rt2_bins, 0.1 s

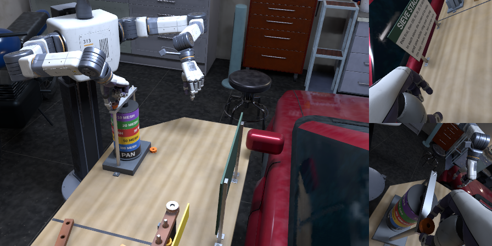R 589 -213 299, 1 0 -100, -36 93 0, 15, tips 15 25 124, 15 65 125, 7 44 65, -10 42 58, -21 41 53. L 582 160 208, 0 1 -100, -95 32 0, 23, tips 15 -21 124, 15 -73 125, 7 -43 74, -10 -40 66, -21 -39 60. Base. Camera 1562 -799 917, -61 59 -53, 68 73 3

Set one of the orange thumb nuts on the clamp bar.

0 128 128 128 128 128 128 223 127 123 129 127 133 129 128 128 128 128 128 128 128 128 128 128 128 128 128 128 128 195 128 128 128 128 128 128 128 128 128 128 128 128 128 128 128 128 128 128
